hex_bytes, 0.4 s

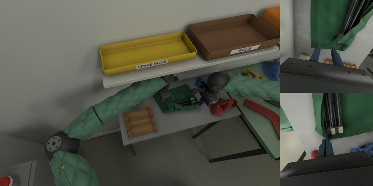R 347 707 360, 1 100 -3, -26 3 96, 2. L 111 694 392, 5 100 1, 28 0 -96, 34. Base. Camera 748, -2 85 52, 100 3 0

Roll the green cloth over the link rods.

7E98C17CA94980D839FC2800800800800800800B02800800800
